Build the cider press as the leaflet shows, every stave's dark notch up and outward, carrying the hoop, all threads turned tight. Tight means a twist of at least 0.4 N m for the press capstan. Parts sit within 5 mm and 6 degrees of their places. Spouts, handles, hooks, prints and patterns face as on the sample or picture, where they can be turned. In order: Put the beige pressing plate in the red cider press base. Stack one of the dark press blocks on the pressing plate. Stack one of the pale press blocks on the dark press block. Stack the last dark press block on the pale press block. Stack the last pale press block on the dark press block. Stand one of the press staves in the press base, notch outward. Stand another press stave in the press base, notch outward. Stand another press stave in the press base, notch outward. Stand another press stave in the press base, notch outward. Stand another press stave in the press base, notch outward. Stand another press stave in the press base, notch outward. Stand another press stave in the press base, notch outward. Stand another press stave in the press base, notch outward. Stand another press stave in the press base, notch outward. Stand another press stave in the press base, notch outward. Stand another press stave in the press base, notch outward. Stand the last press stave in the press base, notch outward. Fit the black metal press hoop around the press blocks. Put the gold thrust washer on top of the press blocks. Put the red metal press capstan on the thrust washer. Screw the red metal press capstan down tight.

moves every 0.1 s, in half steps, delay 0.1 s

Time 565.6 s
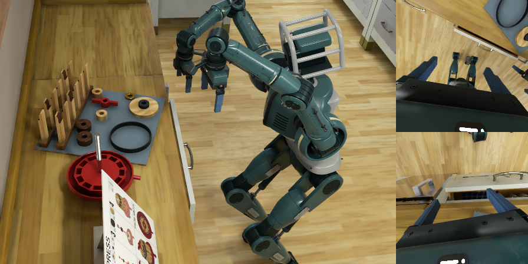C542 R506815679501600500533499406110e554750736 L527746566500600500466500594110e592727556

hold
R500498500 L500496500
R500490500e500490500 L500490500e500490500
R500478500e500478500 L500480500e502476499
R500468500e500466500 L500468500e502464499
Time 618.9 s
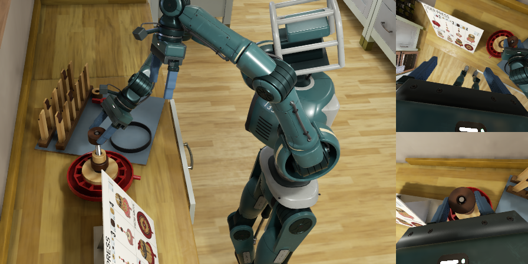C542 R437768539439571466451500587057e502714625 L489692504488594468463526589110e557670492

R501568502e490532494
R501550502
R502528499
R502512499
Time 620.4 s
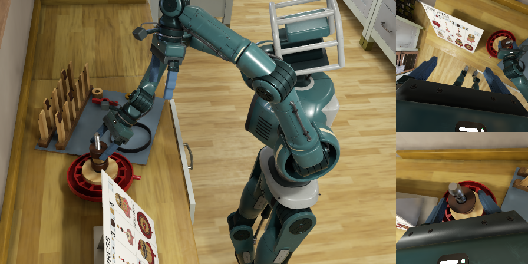C542 R438783539439571465451500587075e499721624 L489692504488594468463526589110e557670492

R511476507
R519462521500502500500
R525458539501504497500
R520468570501510497500e524472558
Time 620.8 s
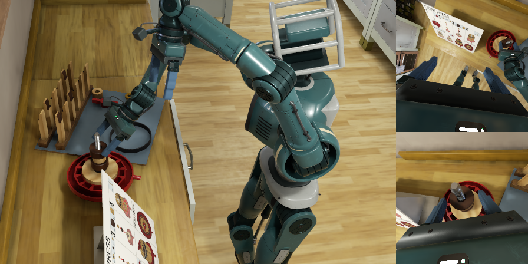C542 R439780540438571466451500587075e501718627 L489692504488594468463526589110e557670492

R511486598501516497500e528484572
R494510612502518496500e527500574
R481526618502518496487e527514570
R472536618501520497500e528522567
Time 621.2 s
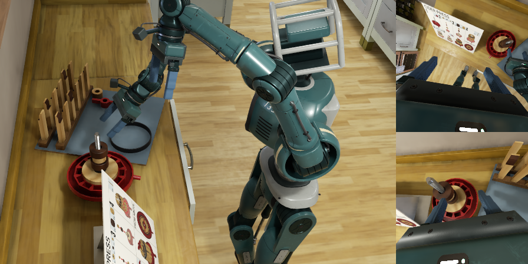C542 R442775560437573473461500592075e506715641 L489692504488594468463526589110e557670492

R469536618501520497500e527522558
R468538616501520497500e526522552
R469538618502520499500e525526548
R469538618502520499500e524526541
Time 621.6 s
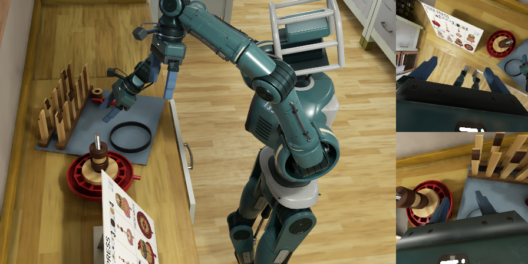C542 R436783585435574482474501597062e512720654 L489692504488594468463526589110e557670492

R468536616500520500500e525526539
R468536616501520502500e524536537
R469536618501518502500
R469536618501518502500
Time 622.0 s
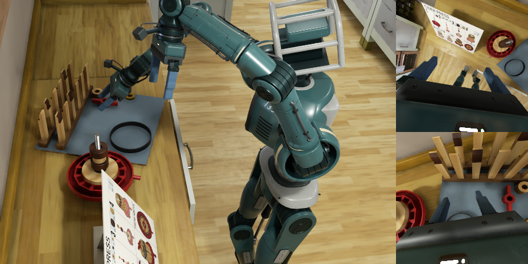C542 R429791610433574492489500599062e517726664 L489692504488594468463526589110e557670492

R469536618501520502500
R470536615501520502500
R470536615500520504500e507516508
R470536615500518504500e501512502
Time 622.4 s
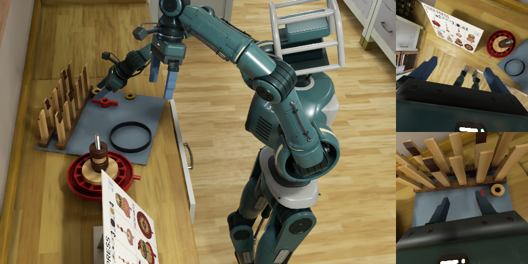C542 R423798633432573501501500600062e521732668 L489692504488594468463526589110e557670492

R472534611500518504500
R477526587500516504500
R483518563501512502500
R491508533501506502500
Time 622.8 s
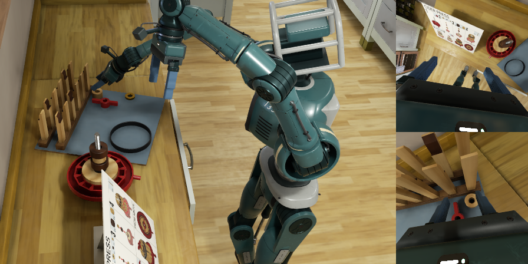C542 R417806657431571510515500599062e521736668 L489692504488594468463526589110e557670492

hold
R500500500
hold
hold
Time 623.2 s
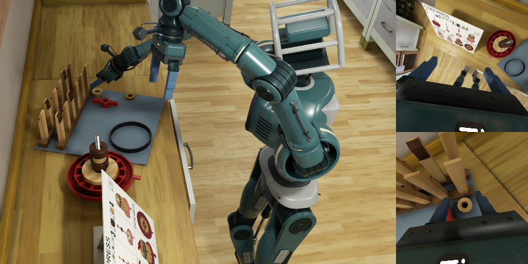C542 R415807663430570513519500598062e520737668 L489692504488594468463526589110e557670492

R499512498
R499526498
R499540498
R500550500
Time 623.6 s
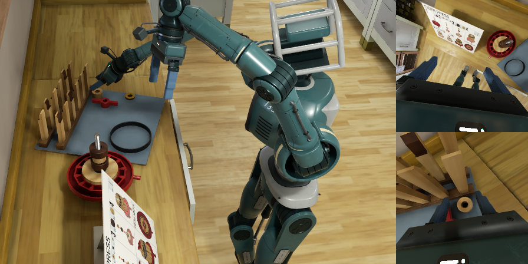C542 R415811662430570513519500598062e520738667 L489692504488594468463526589110e557670492

R500550500
R500546500
R500530500
R500516500
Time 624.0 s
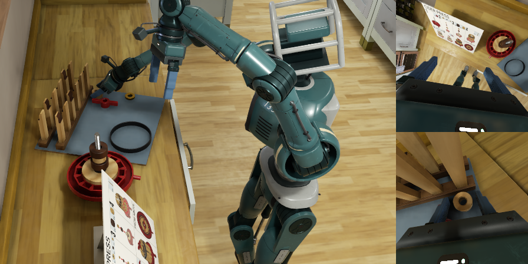C542 R415820662430571513519500598062e517743664 L489692504488594468463526589110e557670492

hold
hold
R500502500500500500460
R500502500500500500460
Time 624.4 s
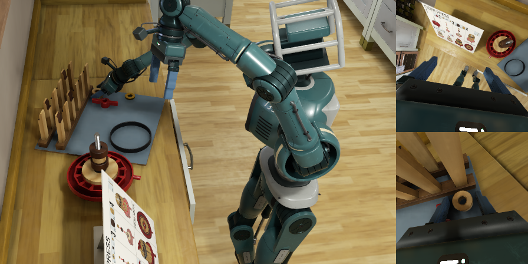C542 R415822662430570513519500598062e517745664 L489692504488594468463526589110e557670492

R500502500500500500460
R500500500500500500460
R500500500500500500490
R500500500500500500490
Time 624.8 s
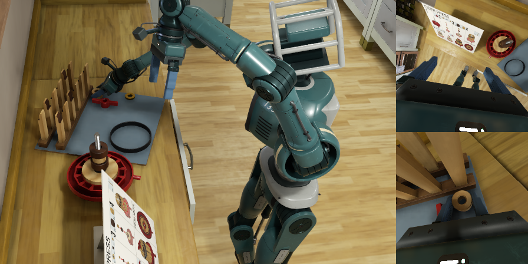C542 R415822662430570513519500598042e517745664 L489692504488594468463526589110e557670492

R500500500500500500490
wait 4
R500488500
R502474499
R504458491500498500500
R508446474501496497500
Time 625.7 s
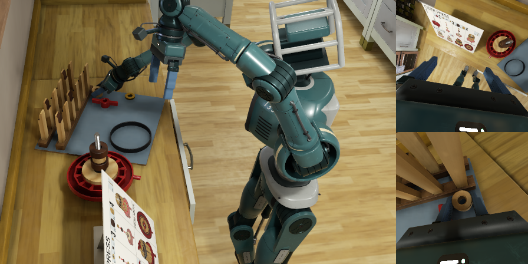C542 R415819662430570513518500598042e518743665 L489692504488594468463526589110e557670492

R517436446501490497500
R525434416500484496500e519464517
R528438401500482496500e509468508
R528444393500480496500e503468501
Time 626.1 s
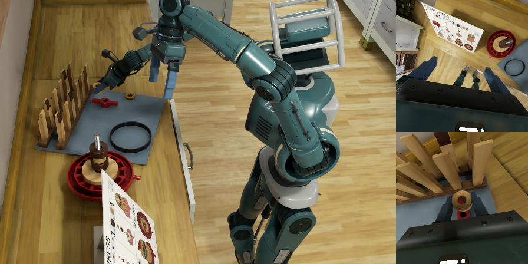C542 R419805649431572507510500600042e522737669 L489692505488594468463526589110e557670492

R529448391501480497500
R529448391499480498500
R529446391499480498500
R527446392499480498500e484474481
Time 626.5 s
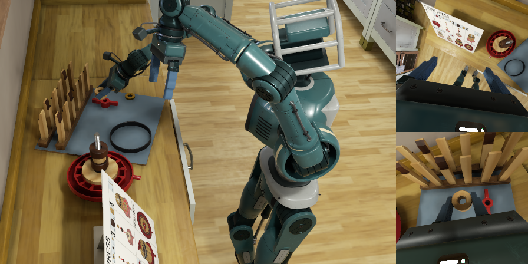C542 R426794625432573497495500600042e522731669 L489692504488594468463526589110e557670492

R527448392499480498500e481468476
R529448391499482498500
R529446391499482498500
R529446391500480500500
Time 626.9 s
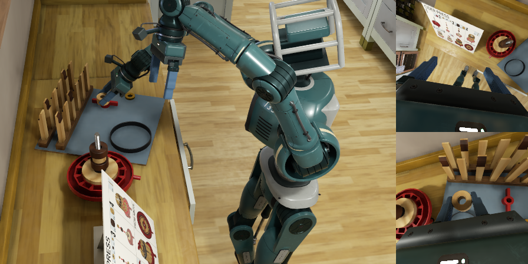C542 R432782602434574488481500598042e518725664 L489692504488594468463526589110e557670492

R527446392498480501500e475472461
R529446391498480501500e477464456
R529446391498480501500
R530446392499480503500
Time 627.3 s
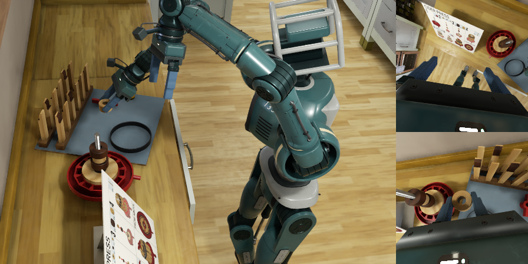C542 R438770578436574477467500594042e513719656 L489692504488594468463526589110e557670492

R529446395498482504500
R527448399498482504500e482470446
R522458418499484503500
R517470442499488503500
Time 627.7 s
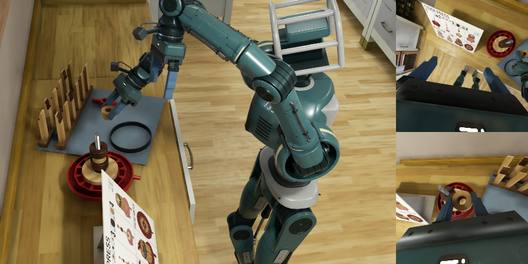C542 R444760559438572469456500590042e508713644 L489692504488594468463526589110e557670492

R508486470
hold
hold
hold
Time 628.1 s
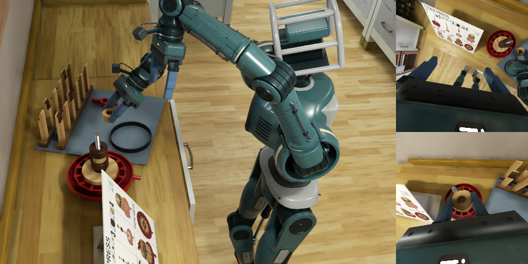C542 R446756551439571466451500587042e507711639 L489692504488594468463526589110e557671492

R500500500
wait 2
R490500487
R481500472498500501500
R470504457
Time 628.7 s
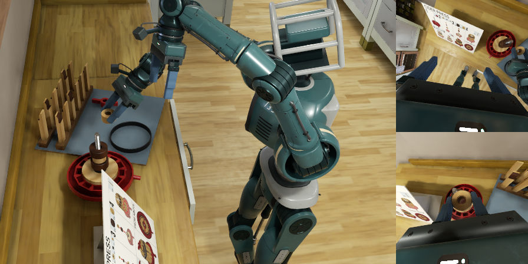C542 R444756549439571466451500587042e506711638 L489692505488594468463526589110e557671492

R465506451
R470510457
R481514472
R491520489
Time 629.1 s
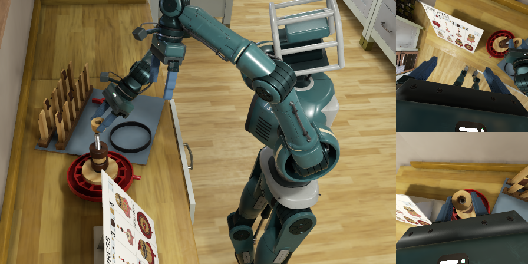C542 R439758540439571465451500587042e503713628 L488692504488594468463526589110e557671492

R497524499
R500528500
R500528500e497506499
R500520500
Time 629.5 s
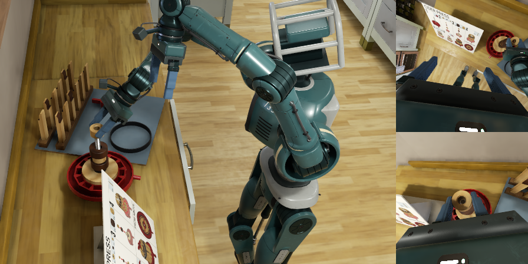C542 R437763539438570465451500587042e501715626 L489692504488594468463526589110e557671492

hold
hold
hold
R503518501
R503538501
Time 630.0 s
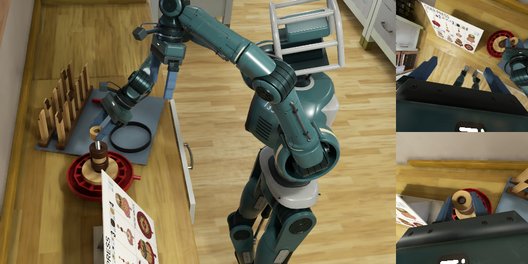C542 R437765539438571465451500587042e501716626 L489692504488594468463526589110e557670492

R501546502500500500500
R503540501
R503530501
R503524501
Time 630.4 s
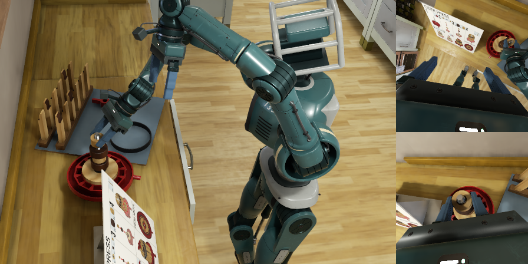C542 R437773539438570465451500587042e500720626 L488692504488594468463526589110e557670492

R503512501
hold
hold
R503502501500500500520
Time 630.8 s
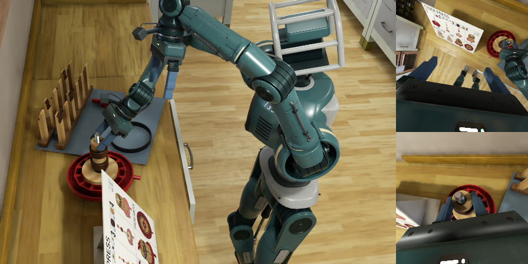C542 R437776539438570465451500587042e500721626 L488692504488594468463526589110e557670492

hold
hold
hold
hold
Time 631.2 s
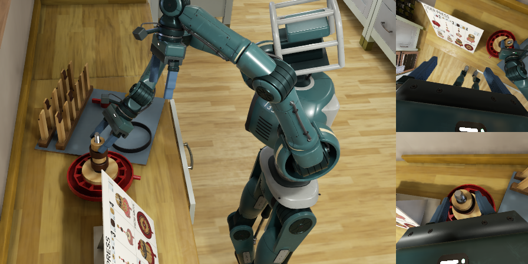C542 R438777539438570465451500587062e500722626 L489692504488594468463526589110e557670492

hold
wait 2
R504488502
R511476507
R525468523501500497500e513472527
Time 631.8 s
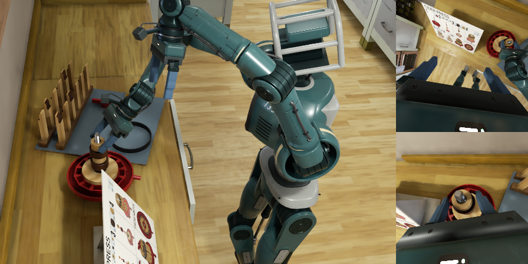C542 R438776539438570465451500587062e500721626 L488692504488594468463526589110e557670492

R537466543501502495500
R550472570501504490500
R558482596502504487500
R555496611503506485500
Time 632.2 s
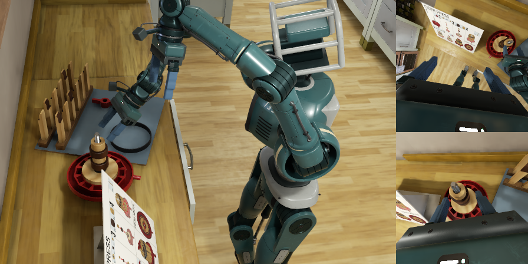C542 R446769548440573466452502588062e504716636 L489692504488594468463526589110e557670492

R548508618503506485500e555502598
R543514621503506485500e561508594
R541516622503506485462
R540518620504508484500
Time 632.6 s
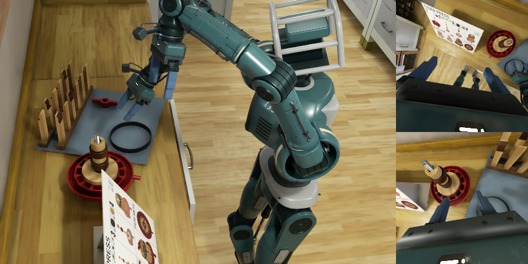C542 R456770573447579470457505590062e516716658 L489692504488594468463526589110e557670492

R543516621505508485500
R544512620505506485500
R545510622503506485500
R545510622503508485500
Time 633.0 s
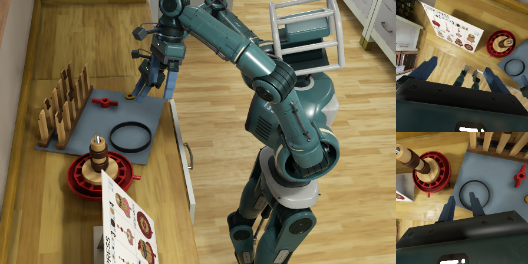C542 R464772595453584474461507592034e532724675 L488692504488594468463526589110e557670492

R547512621505508485500
R545512622505508485500
R546512623505508485500
R545512624505508485500
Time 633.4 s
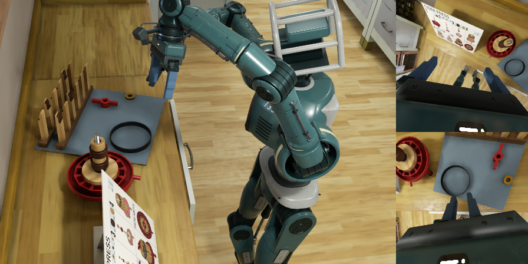C542 R475775624462590478468509594024e552735686 L489692504488594468463526589110e557670492

R545512624505508485500e571546510
R544514623507508484500e558546504
R545514622507508484500
R545512622505508485500
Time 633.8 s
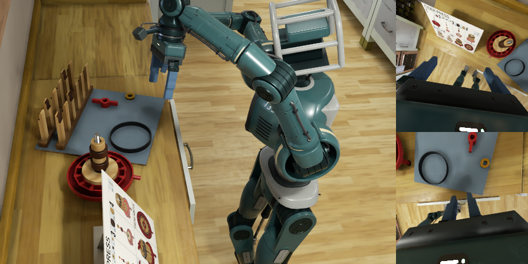C542 R485777649470594483474509596024e567745689 L489692504488594468463526589110e557670492

R546512623505508485500
R547510625507508484500e533522497
R546510623507510484500e526520497
R545510622506510487500
